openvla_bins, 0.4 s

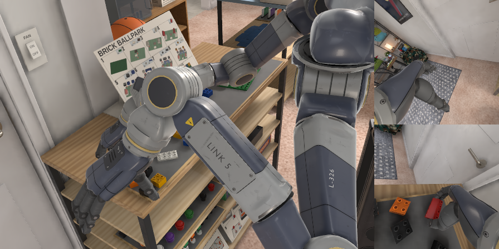R -208 112 1080, 9 79 60, -97 19 -11, 58, tips 15 11 124, 23 85 125, 6 84 125, -10 40 60, -21 40 54. L -114 137 599, 9 79 60, 95 -26 20, 96, tips 15 12 123, 21 -106 124, 4 -106 125, -13 -107 122, -28 -104 102. Base. Camera 755, -9 -79 -60

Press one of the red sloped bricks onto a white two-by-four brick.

154 71 137 130 141 139 115 128 128 128 128 128 128 128 128 128 127 129 126 128 129 126 128 128 128 128 128 128 255 128 128 128 128 128 128 128 128 128 128 128 128 128 128 128 128 128 128
